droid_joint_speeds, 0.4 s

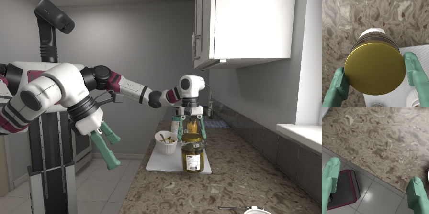R joints 63 4 56 -140 100 -32, 556 35 220, 7 51 -86, 86 -47 -21, 100. L joints 42 51 67 -137 112 -47, 502 403 176, 5 2 -100, -64 -76 -5, 82. Torso joints 881. Camera 1009 -183 401, -76 64 -14, 64 77 0

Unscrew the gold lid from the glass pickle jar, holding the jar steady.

[-0.57, 0.00, 0.33, 0.12, -0.50, 1.75, 0.00, 0.38, -0.63, -0.16, -0.53, 0.06, 0.23, 0.34, 0.000]
